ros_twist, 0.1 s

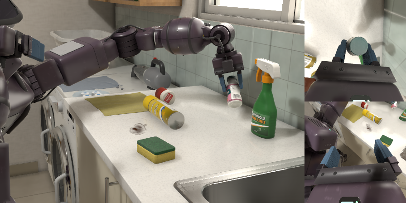R 457 -57 1188, -1 92 -40, 99 7 14, 94. L 823 534 1021, 25 2 -97, 95 18 25, 45. Camera 1045 -734 1330, -36 89 -28, 93 38 1

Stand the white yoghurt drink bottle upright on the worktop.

right_twist: {linear: {x: 0.000, y: 0.000, z: 0.000}, angular: {x: 0.00, y: 0.00, z: 0.00}}
right_gripper: {position: 0.094}
left_twist: {linear: {x: -0.009, y: 0.031, z: 0.000}, angular: {x: 0.59, y: 0.15, z: -0.37}}
left_gripper: {position: 0.035}
